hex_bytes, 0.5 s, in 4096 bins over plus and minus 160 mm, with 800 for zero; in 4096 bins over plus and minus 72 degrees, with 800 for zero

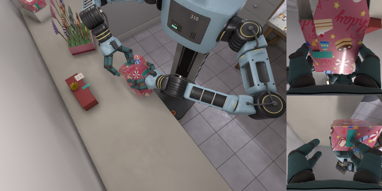R -98 561 406, 43 80 -43, 68 3 73, 72, tips 19 -43 128, 19 45 128, -19 43 128, -19 -43 128. L -27 628 408, -65 50 58, -66 1 -75, 111, tips 20 61 130, 19 -66 130, -19 -65 131, -19 62 130. Base. Camera 1680, -2 90 43, 100 2 0

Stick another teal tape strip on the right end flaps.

7F77FB7E28008008007EC8008008008007DF7F98008008008008008008008008008008008002357FB7E680980D7FB80480D7F17F7800800800800800800
